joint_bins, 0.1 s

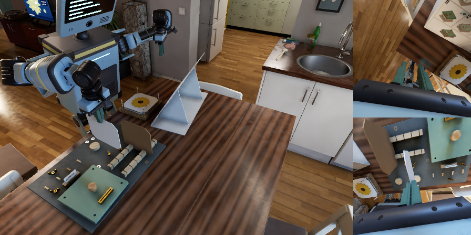R joints 138 37 -122 68 -54 99 17, 512 -316 226, -11 8 -99, 13 -99 -9, 1. L joints 118 72 -71 126 118 -115 -93, 290 333 217, 1 -1 -100, 44 -90 1, 29. Torso joints 508. Base. Camera 1154 -691 780, -46 63 -63, 81 59 0

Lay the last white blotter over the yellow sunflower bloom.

132 136 130 145 139 126 140 0 127 128 127 128 128 128 128 67 129 128 128 128
